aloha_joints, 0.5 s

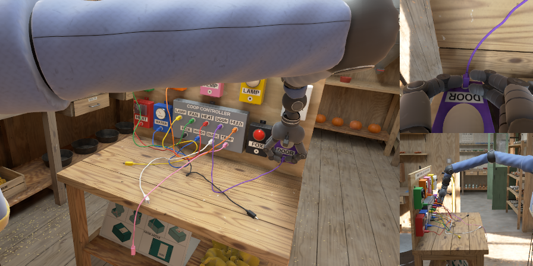R joints 104 49 -121 79 -56 6 25, 953 -489 91, 29 4 -96, -14 99 0, 11, tips 0 -18 157, 15 15 158, -15 16 159. Torso joints 722. Base. Camera -7 -683 542, 80 48 -37, 54 -84 8
[1.822, 0.853, -2.106, 1.385, -0.983, 0.103, 0.430, 0.07, 0.000, -0.018, 0.157, 0.015, 0.015, 0.158, -0.015, 0.016, 0.159, 0.722, 0.000, 0.000, 0.000]

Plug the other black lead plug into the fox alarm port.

[1.841, 0.882, -2.098, 1.432, -1.009, 0.080, 0.471, 0.23, 0.000, -0.029, 0.159, 0.015, 0.029, 0.160, -0.015, 0.029, 0.160, 0.723, 0.000, 0.000, -0.001]
